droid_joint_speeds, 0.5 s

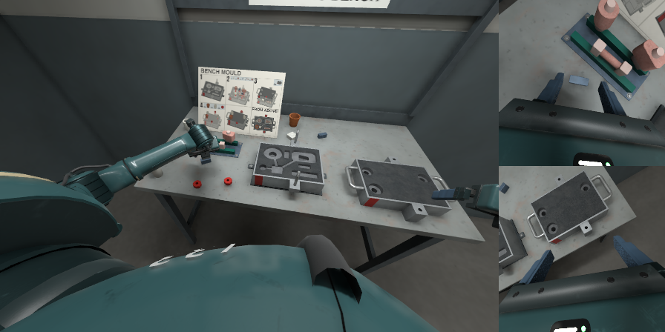R joints 12 70 -10 124 -129 77 44, 460 -382 223, 57 -9 -82, -14 -99 1, 110. L joints 34 45 -44 91 -158 79 73, 550 378 71, 44 36 -82, 64 -77 1, 64. Torso joints 437. Base. Camera 104 26 583, 63 22 -74, 33 -95 0

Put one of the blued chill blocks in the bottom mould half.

[0.00, 0.00, 0.00, 0.00, 0.00, 0.00, 0.00, 0.00, -0.03, -0.10, -0.04, -0.29, -0.06, -0.24, -0.02, 0.42, 0.000, 0.000, 0.000, 0.000]
